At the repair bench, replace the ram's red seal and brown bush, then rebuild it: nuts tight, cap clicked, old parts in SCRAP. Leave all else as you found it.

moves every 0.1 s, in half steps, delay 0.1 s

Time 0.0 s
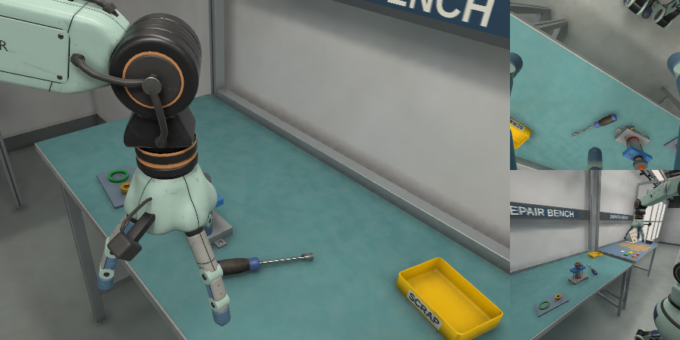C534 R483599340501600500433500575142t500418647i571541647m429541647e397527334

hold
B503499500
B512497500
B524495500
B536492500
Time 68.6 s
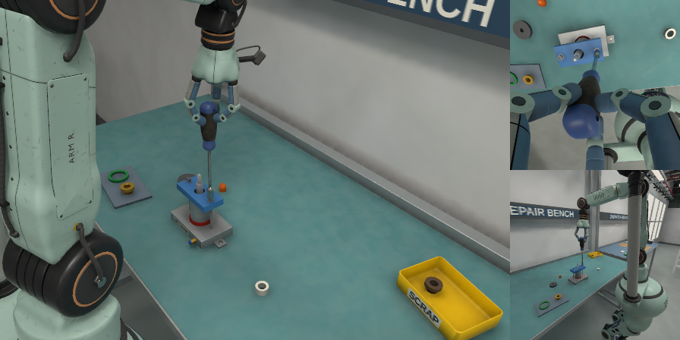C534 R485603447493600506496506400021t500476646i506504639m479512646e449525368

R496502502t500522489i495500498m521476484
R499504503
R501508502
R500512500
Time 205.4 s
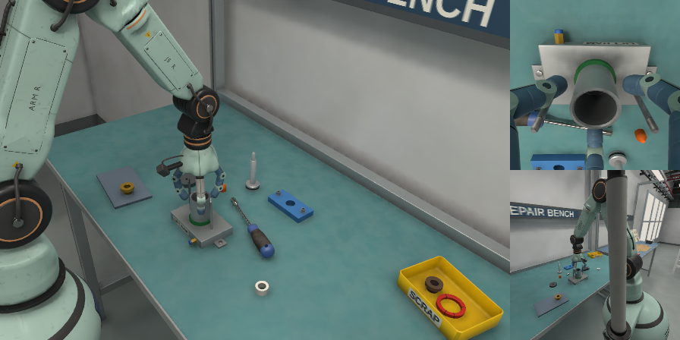C534 R476662458500600501484499599062t500461646i534519646m466520646e433534420

R502446499
R501430497
R505430506
R515444522
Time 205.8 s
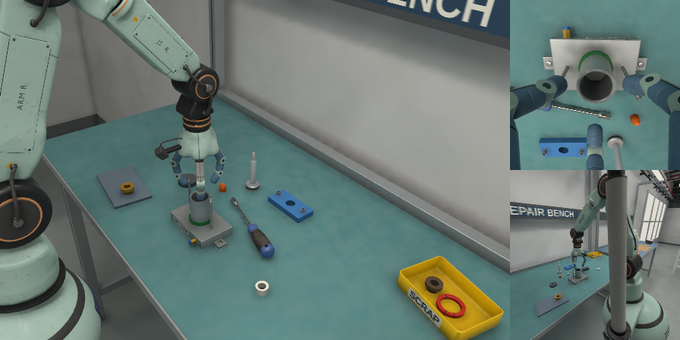C534 R476649458500600501484499599062t500461646i534519646m466520646e427530415

R532464542
R549480563
R559492578
R564498584
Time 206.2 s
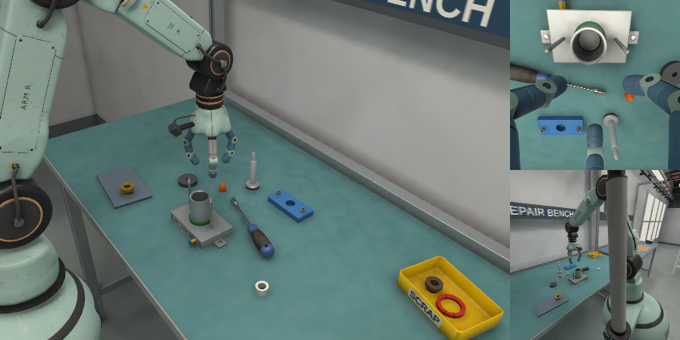C534 R484642468500600501484499599062t500461646i534519646m466520646e429531417

R564502584
R562502581
R557502575
R551504566
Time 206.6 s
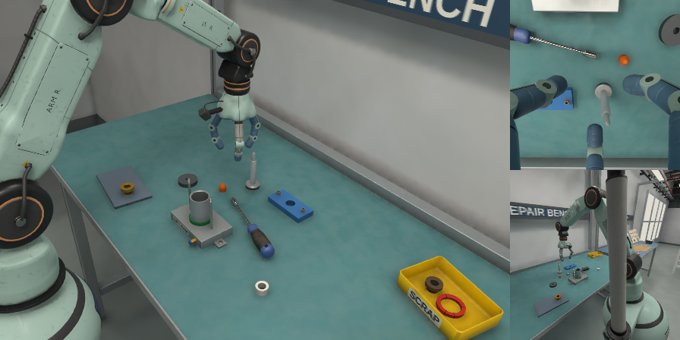C534 R497642486499600500484500599062t500461646i534519646m466520646e440540429

R541508556
R535516548501500497500
R527522536
R518528522
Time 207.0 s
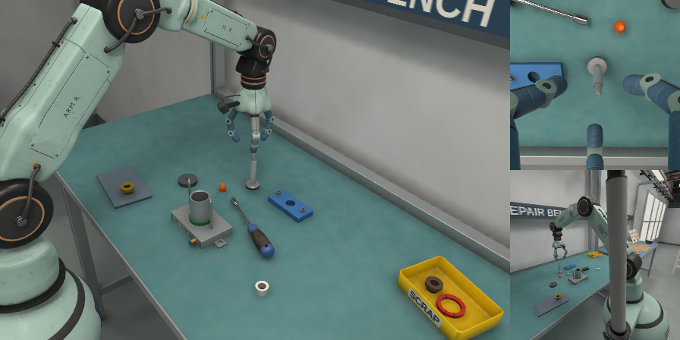C534 R505645498500600500484500599062t500461646i534519646m466520646e448550439

R510524511
hold
R500502500
hold
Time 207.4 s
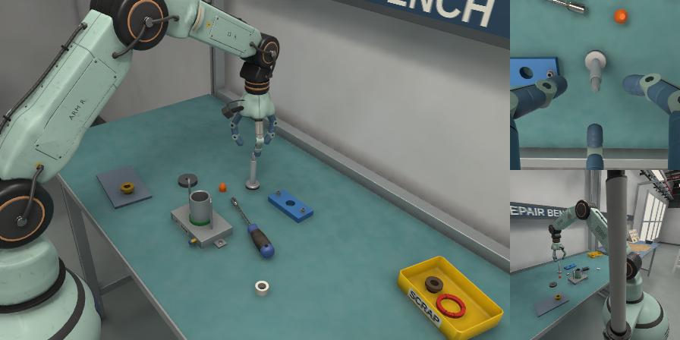C534 R507648500500600500484500599062t500461646i534519646m466520646e451554442

hold
R498512501t500511500i490495500m510494500
R497524499
R497534499t500510500i490495500m510494500
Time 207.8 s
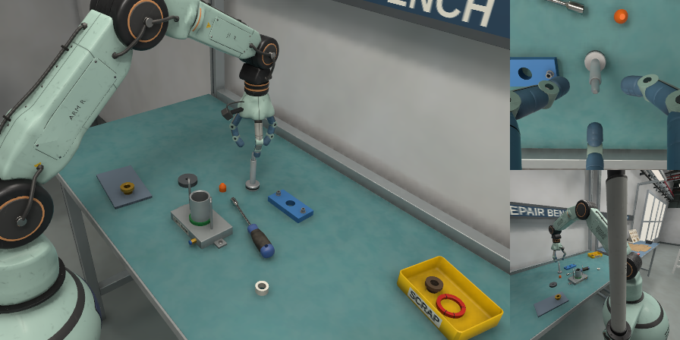C534 R507650500500600501484499599052t500467646i530517646m470517646e451554442

R497536499t500504499i494496498m506496498
R498534501t500502500i498498500m503499500
R500530500t500506498i492495497m508496497
R500526500t500501501i500500501m500500501
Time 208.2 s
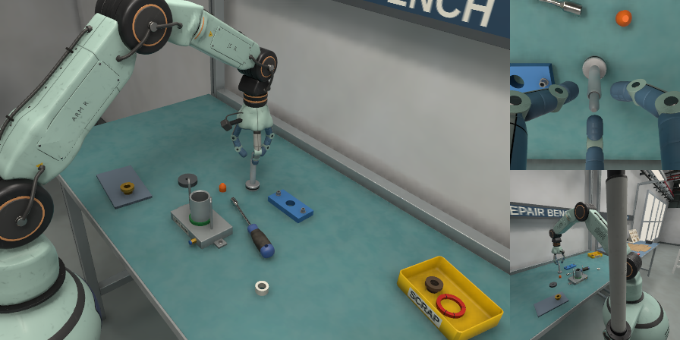C534 R507657500500600501484500599036t500474646i522513646m478513646e452556443

R499520498t500505499i493496498m507496498
R500510500t500498502i503502502m497502502
Rt500498501
hold
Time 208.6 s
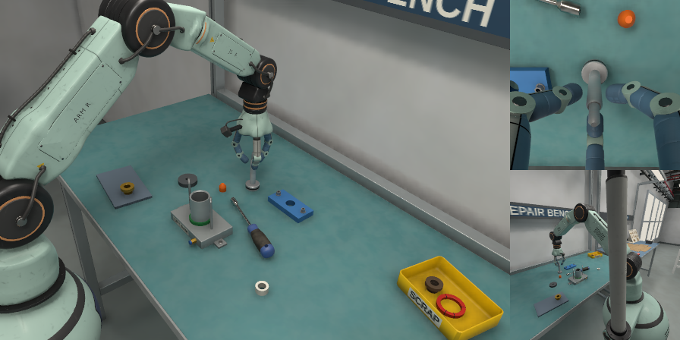C534 R507661500500600500484500599027t500477646i518510645m482510645e453558444

hold
Rt500505500i496498500m504497500
Rm504497500
Rt500505500i495497500m505497500
Rt500505500i495497500m505497500
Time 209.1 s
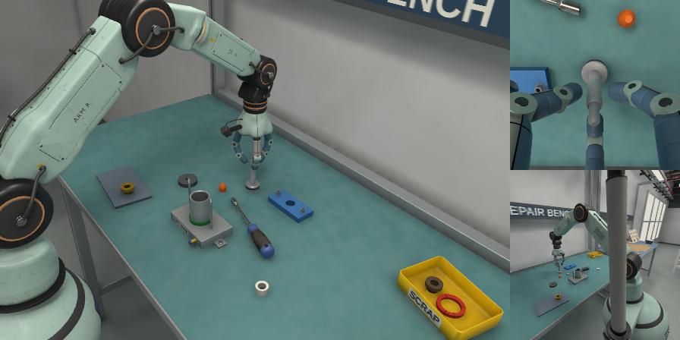C534 R507661500500600501484500599028t500478647i519511647m481511647e453558444

Rt500505500i496497500m505497500
Rt500505500i495497500m505497500
Rt500505500i495497500m505497500
Rt500505500i495497500m505497500
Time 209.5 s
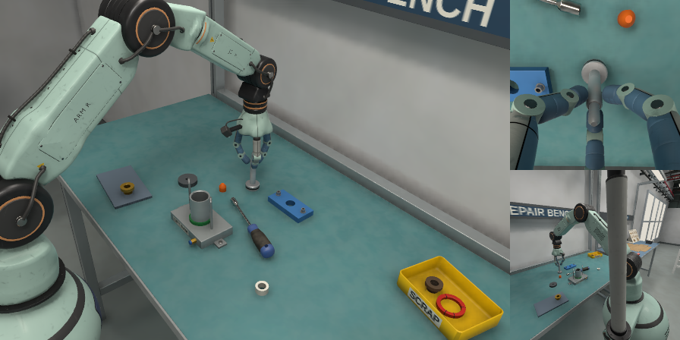C534 R507661500500600501484500599016t500484647i514508647m486508647e453558444

Rt500503498i497498498m503498498
Rt500506496i492495495m508495495
Rt500510494i487493491m513493491
Rt500511495i486493492m514492492
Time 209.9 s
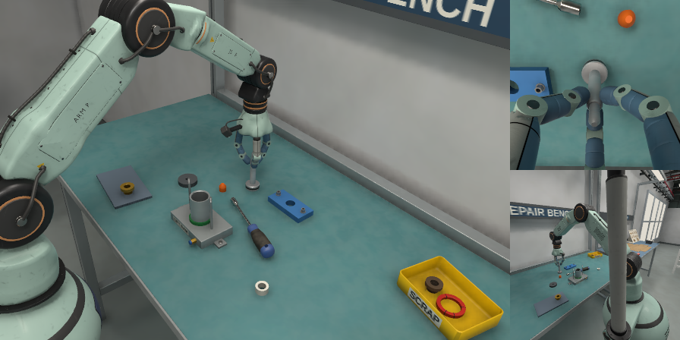C534 R507661500500600501484500599012t500486646i512507647m488506647e453558444

R499490498i487493492m513493492
R498474496
R492456488t500510495
R480444472
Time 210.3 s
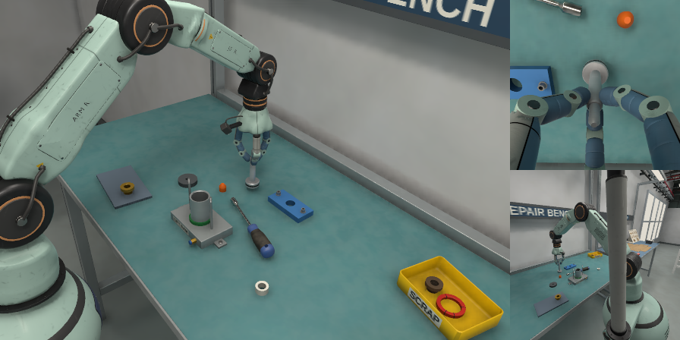C534 R506658499500600501484499599011t500486646i512507646m489506646e452557443

R465440452
R452438434
R443442425
R441444422
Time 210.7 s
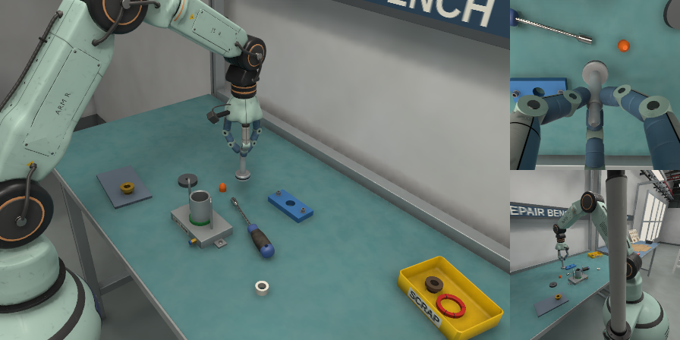C534 R498645488501600501484499599011t500486646i512507646m489506646e444545434

R441446422
R441446422
R447450428499500503500
R449454434
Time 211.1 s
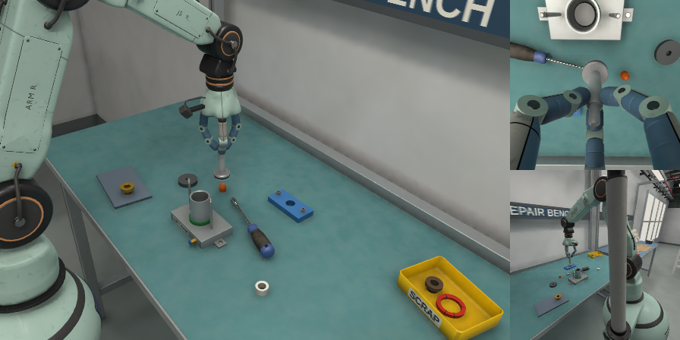C534 R486634471501600501484499599011t500486646i512507646m489506646e431533419

R455468440
R461484448
R472504462
R487526482
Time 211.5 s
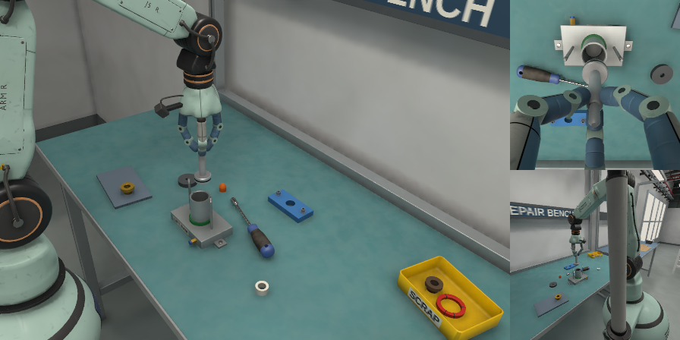C534 R477628459500600501484499599011t500486646i512507646m489506646e419527408

R496538496
R500536500
R499522498
R499508498
